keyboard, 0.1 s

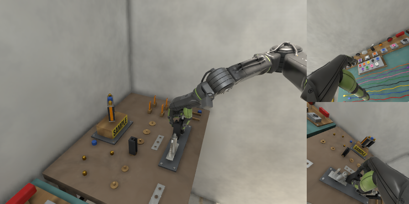R 103 409 513, -1 100 2, -92 -1 39, 9, tips 17 30 124, 17 63 126, 6 45 63, -10 43 56, -22 42 51. L -135 165 -165, 0 100 0, 99 0 -14, 96, tips 15 12 123, 21 -106 124, 4 -106 125, -13 -107 122, -28 -104 102. Base. Camera 547, 2 52 85, 100 -3 0

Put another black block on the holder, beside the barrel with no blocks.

R> f10 x9
